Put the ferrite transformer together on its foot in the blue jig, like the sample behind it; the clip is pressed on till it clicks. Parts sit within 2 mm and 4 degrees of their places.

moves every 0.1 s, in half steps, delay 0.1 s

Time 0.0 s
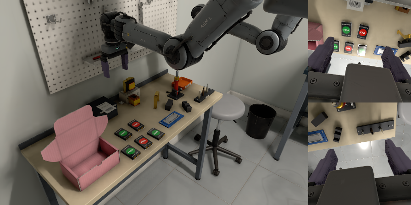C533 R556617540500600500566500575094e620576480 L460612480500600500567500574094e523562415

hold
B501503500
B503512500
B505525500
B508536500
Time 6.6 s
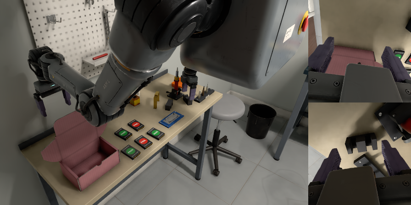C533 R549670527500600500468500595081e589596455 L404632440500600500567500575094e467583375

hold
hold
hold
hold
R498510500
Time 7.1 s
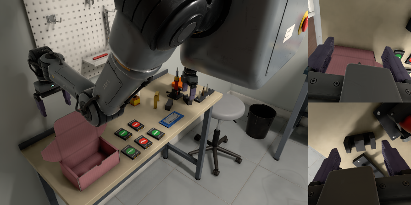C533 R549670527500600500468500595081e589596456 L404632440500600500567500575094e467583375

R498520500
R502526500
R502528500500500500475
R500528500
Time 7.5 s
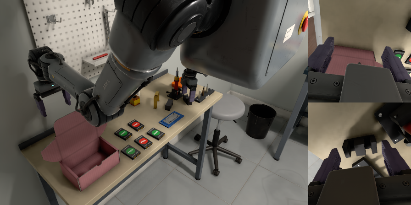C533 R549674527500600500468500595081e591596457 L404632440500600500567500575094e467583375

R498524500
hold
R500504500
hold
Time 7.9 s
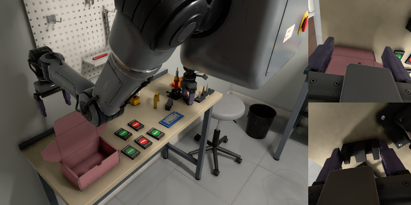C533 R549678527500600500468500595066e592595459 L404632440500600500567500575094e467583375

R500500500500500500490
R500500500500500500490
R500500500500500500490
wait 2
R494488489500510500500
R485476476500520500500
R480474467500528500500
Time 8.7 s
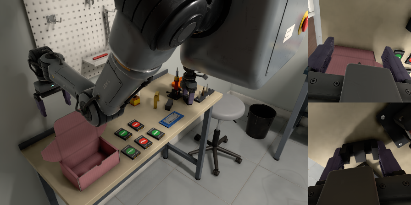C533 R549677526500600500471500596064e591595457 L404632440500600500567500575094e467583375

R477476462500536500500
R473480454500538500500
R468486449500536500500
R465488443500536500500
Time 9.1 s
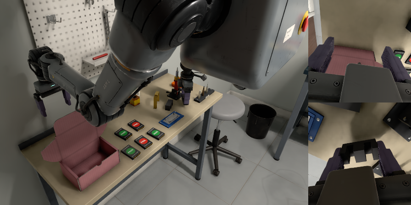C533 R543672518500600500496500600064e588599446 L404632440500600500567500575094e467583375

R465490441500536500500
R462494440500538500500
R462496440498538500500
R463496442498536500500
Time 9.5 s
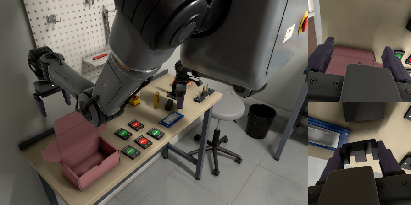C533 R535670505500600500525499597064e588600436 L404632440500600500567500575094e467583375

R463498444500536500500
R468502449500536500500
R474508456500536500500
R477514466500530500500
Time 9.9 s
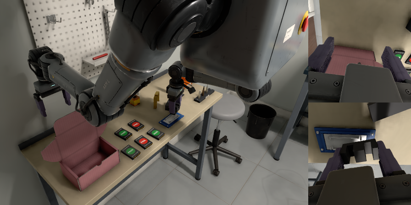C533 R527670492500600500551500586064e589600429 L404632440500600500567500575094e467583375

R483516475500524500500
R492510487500514500500
hold
hold
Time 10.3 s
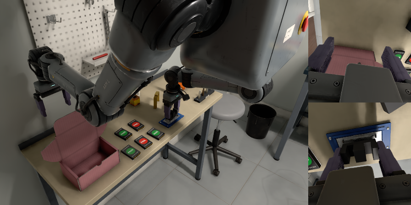C533 R524673486500600500566500575064e590600429 L404632440500600500567500575094e467583375

hold
hold
R498500500
R498502502
R498506502
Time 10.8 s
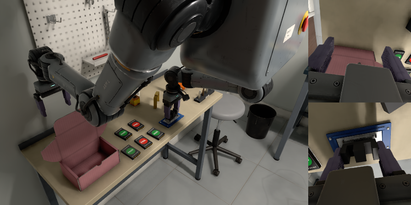C533 R524673486500600500566500575064e590600429 L404632440500600500567500575094e467583375

R500510502
R500512500
R500510500
hold
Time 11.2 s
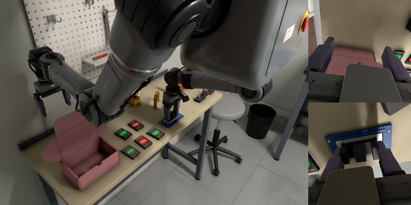C533 R524675487500600500566500575064e590600430 L404632440500600500567500575094e467583375

hold
R500502500500500500516
hold
hold
hold
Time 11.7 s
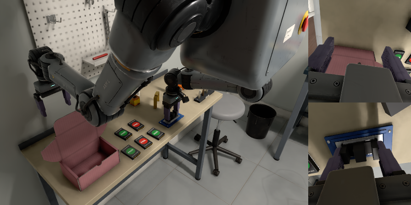C533 R524676487500600500566500575067e590600430 L404632440500600500567500575094e467583375

R500500500
hold
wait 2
R482482512505486503500
R462466523507472507500
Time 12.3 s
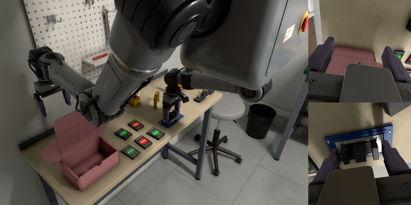C533 R524676487500600500566500575080e590600430 L404632440500600500567500575094e467583375

R433462535503480507500
R413468536499496508486
R413480526498508509500
R426492518498516509500
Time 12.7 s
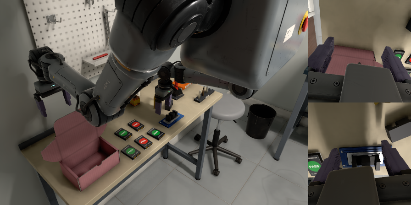C533 R510669493494600503556501583080e582600436 L404632440500600500567500575094e467583375

R424492530502516510500 L502502500
R416488550506514511500
R422492573510510510500
R435498587514508510500
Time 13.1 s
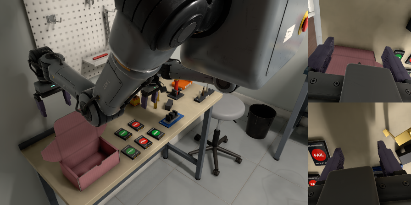C533 R492667501488599505565505576066e569598444 L404633440500600500567500575094e467583375

R445498588514508508500
R451498578513508506500
R456496557511506504500
R464496535507504503500
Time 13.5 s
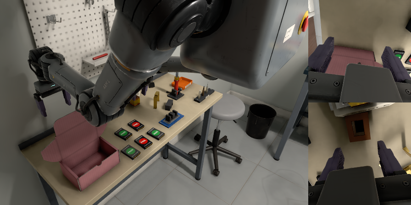C533 R479666519483597515569501572066e558591458 L404632440500600500567500575094e467583375

R481498518
R495498505
hold
hold
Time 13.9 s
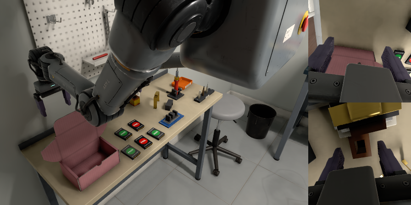C533 R474665524482597518571500571066e553587462 L404632440500600500567500575094e467583375

R500512500
R498522500498502498500
R498526498495502497500
R498526500497500496468
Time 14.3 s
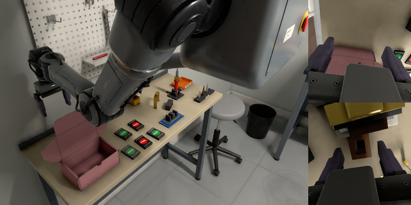C533 R474668524483597518571500570066e552586463 L404633440500600500567500575094e467583375

R500528500497500496500
R500524500497500496500
R500512500498500498500
hold
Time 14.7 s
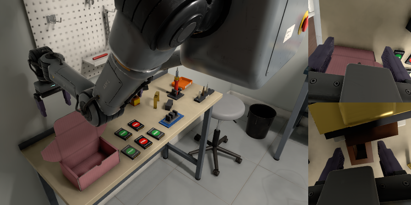C533 R474674524485598515571500570066e546582466 L404633440500600500567500575094e467583375

hold
R500500500500500500490
R500500500500500500490
R500500500500500500490
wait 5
R510484488
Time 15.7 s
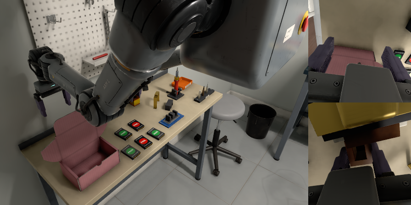C533 R474674524485598515571500570043e546582466 L404632440500600500567500575094e467583375

R524468473500498500500
R545466455500496500500
R560466442
R571470432500498500500
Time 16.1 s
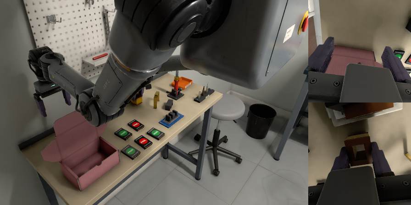C533 R479669518485598515570500571043e557590458 L404632440500600500567500575094e467583375

R577474431500496498500
R581478434
R586480439498496500500
R591484440498496500500
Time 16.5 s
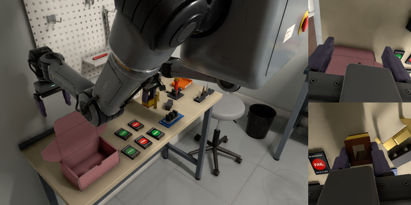C533 R496663503486598514569500573043e577599443 L404632440500600500567500575094e467583375

R589488443500498498500
R584492448500498498500
R574498458
R552508472500498502500
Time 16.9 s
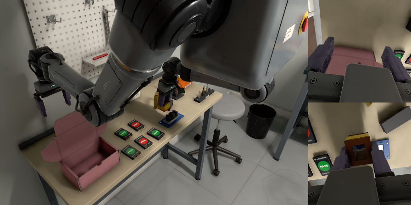C533 R516660490486598513567500574043e594600427 L404633440500600500567500575094e467583375

R530516484
R513512494
hold
hold
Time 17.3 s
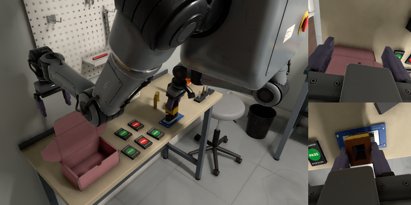C533 R524662486485598513566500575043e600598421 L404632440500600500567500575094e467583375

hold
R500502502
R500504502
R498504502502500500500
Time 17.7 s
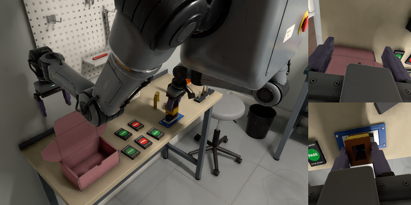C533 R524663486485598513566500575043e600598421 L404633440500600500567500575094e467583375

R498504500
R500506500
R500506500
hold
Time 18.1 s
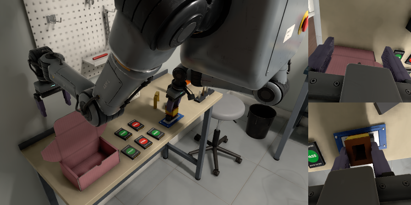C533 R524665486485598514566500575043e601598422 L404633440500600500567500575094e467583375

hold
hold
R500508500
R500518500
R500518500
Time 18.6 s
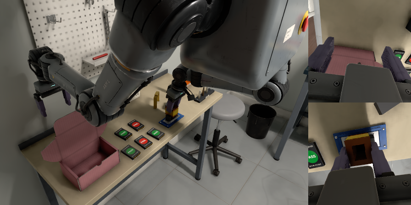C533 R524666486485598514566500575043e601598422 L404633440500600500567500575094e467583375

R500514500
R500510500
R500506500
hold
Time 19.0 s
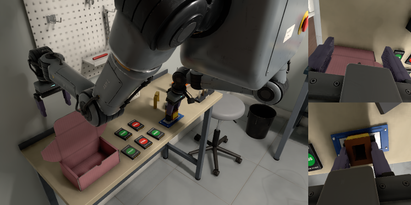C533 R524669486485598514566500575043e601598424 L404633440500600500567500575094e467583375

hold
R500502500500500500515
hold
hold
hold
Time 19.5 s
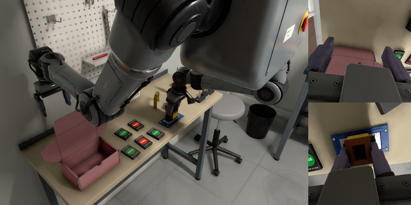C533 R524669486485598514566500575047e601598423 L404633440500600500567500575094e467583375

hold
hold
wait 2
R495476507494494499529
R490454520487486496500
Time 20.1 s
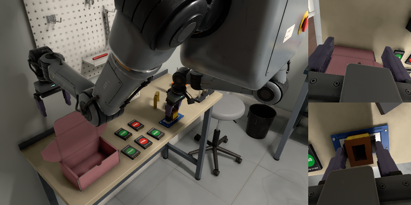C533 R524670486485598514566500575058e601598423 L404632440500600500567500575094e467583375

R486456554486480492500
R487472586488474490500
R492502599494470487500
R497532594497468484500
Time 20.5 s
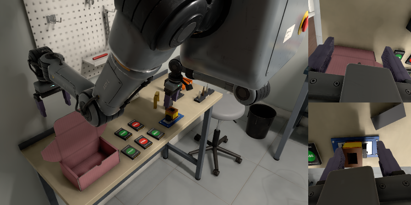C533 R521662498488599502554504584071e583600426 L404633440500600500567500575094e467583375

R507540570499470484500
R508532545502474487500
R506520519501486494500
hold
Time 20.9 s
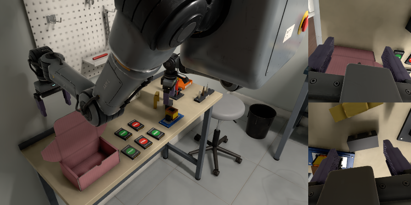C533 R522669514499600500534500594087e578598447 L404632440500600500567500575094e467583375

hold
R500520500
R500538500500500500469
R500538500
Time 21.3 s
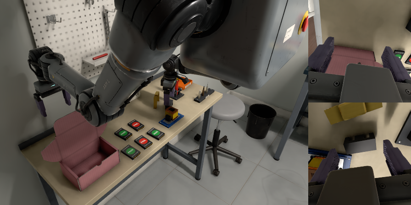C533 R522671514500600500533500594087e578598448 L404632440500600500567500575094e467583375

R498530498
R500516500
hold
hold
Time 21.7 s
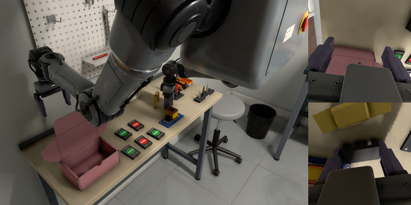C533 R522678514500600500533500594065e579597451 L404632440500600500567500575094e467583375

R500500500500500500490
R500500500500500500490
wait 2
R492480491500508500500
R486458480500516502500
R482440467500522502500
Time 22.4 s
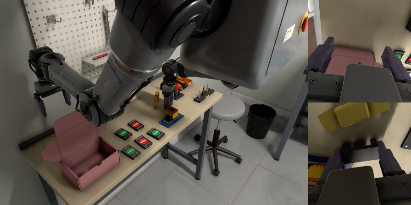C533 R521675513500600500537500593065e579598450 L404633440500600500567500575094e467583375

R484430456500526502500
R489434443500528500500
R500446433498526500500
R514470424498524498500
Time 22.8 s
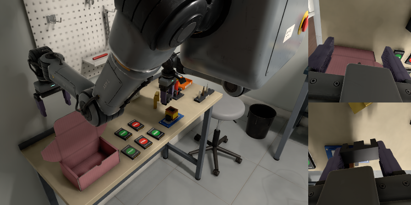C533 R518661502499600500555501584065e579600438 L404632440500600500567500575094e467583375

R527494424500520498500
R526510440500514498500
R518516466500510498500
R506510487
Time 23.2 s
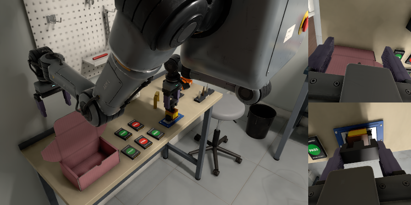C533 R523660487500600500566500576065e587600426 L404633440500600500567500575094e467583375

hold
hold
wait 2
R500502500
R500504500
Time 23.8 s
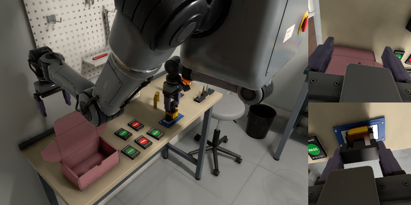C533 R523661486500600500566500575065e589600425 L404632440500600500567500575094e467583375

R500504500
R500504500
R500506502
R500506502
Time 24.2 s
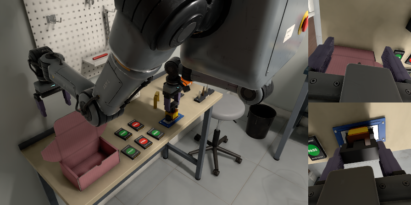C533 R523662486500600500566500575065e589600425 L404633440500600500567500575094e467583375

hold
hold
hold
R500508500
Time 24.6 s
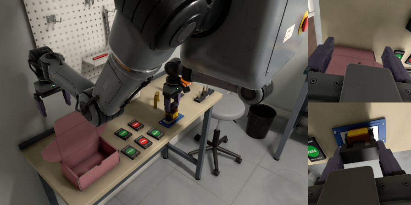C533 R523663487500600500566500575065e589600426 L404632440500600500567500575094e467583375

R500518500
R500518500
R500514500
R500510500
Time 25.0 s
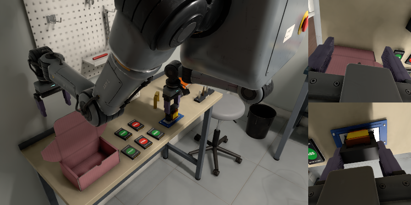C533 R523666487500600500566500575065e590600427 L404632440500600500567500575094e467583375

R500506500
hold
hold
R500502500500500500515
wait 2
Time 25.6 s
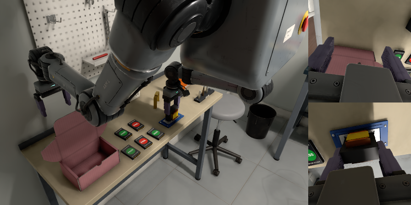C533 R523667487500600500566500575065e590600427 L404632440500600500567500575094e467583375

hold
hold
hold
hold
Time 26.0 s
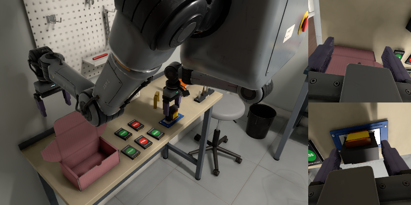C533 R523668487500600500566500575080e590600427 L404633440500600500567500575094e467583375

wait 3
R487478506498492500500
R475456519498484500500
R461454540498478500500
R456464559498472500472
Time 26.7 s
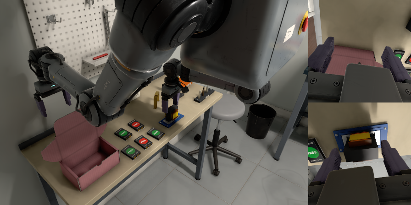C533 R521663488500600499562501579080e586600428 L404633440500600500567500575094e467583375

R455476577500470500500
R458488589502468500500
R462498592502468500500
R465504588502468500500
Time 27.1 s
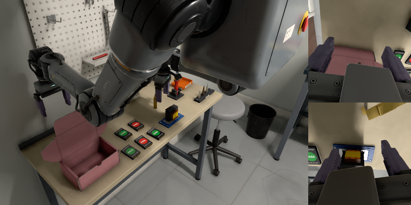C533 R511658505500600499542501591080e573599441 L404632440500600500567500575094e467583375

R474508570502474502500
R485506550502480502500
R492504524
R497502507
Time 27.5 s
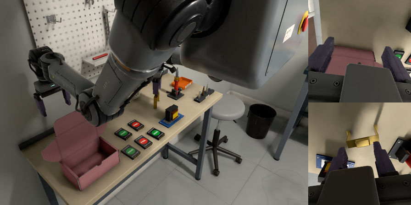C533 R505659520500600500522500597052e566593457 L404632440500600500567500575094e467583375

R500502500500500500500
hold
hold
R500510500
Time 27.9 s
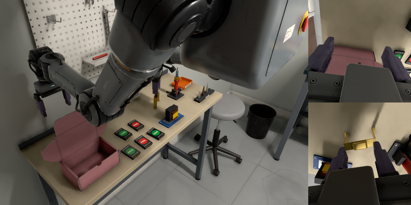C533 R505659521500600500521500598052e565593458 L404633440500600500567500575094e467583375

R500522498500500500469
R500526500
R500524500
R498514500
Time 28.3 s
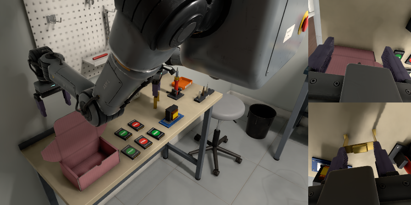C533 R505663521500600500521500598052e566593459 L404632440500600500567500575094e467583375

hold
hold
R500500500500500500470
hold
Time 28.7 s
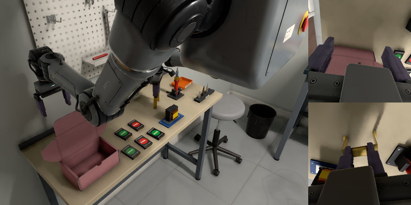C533 R505665521500600500521500598029e566592460 L404632440500600500567500575094e467583375

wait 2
Re504498509
Re506494519
Re507490525
Re505488528
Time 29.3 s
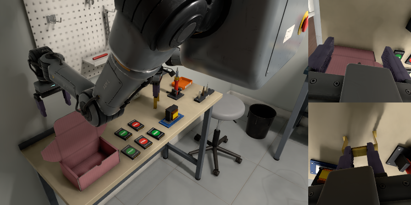C533 R505665521500600500521500598029e566592462 L404632440500600500567500575094e467583375

Re505486529
R500500500500500500500e504486532
Re504484534
Re502482534
